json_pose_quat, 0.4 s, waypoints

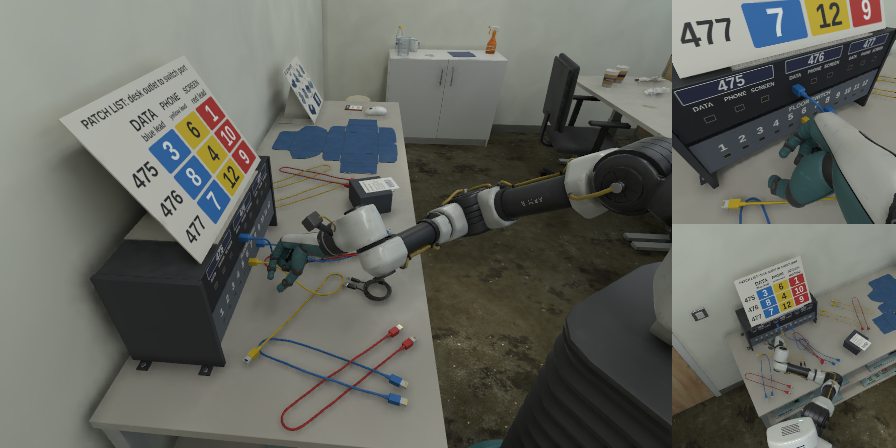R 484 -524 141, 61 6 -79, 12 -99 2, 14, tips 15 27 124, 15 67 125, 6 44 74, -10 40 66, -21 39 59. Base. Camera 647 26 683, -39 -71 -58, -87 48 0
{"arm": {"position": [0.484, -0.524, 0.141], "rotation": [0.009, -0.943, -0.063, -0.326], "gripper": 0.014, "thumb": [0.015, 0.027, 0.124], "index": [0.015, 0.067, 0.125], "middle": [0.006, 0.044, 0.074], "ring": [-0.010, 0.040, 0.066], "little": [-0.021, 0.039, 0.059]}, "base": [0.000, 0.000, 0.000]}

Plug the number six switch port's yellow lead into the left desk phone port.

{"arm": {"position": [0.526, -0.499, 0.040], "rotation": [0.074, -0.916, -0.209, -0.335], "ring": [-0.010, 0.040, 0.065], "little": [-0.021, 0.040, 0.058]}}
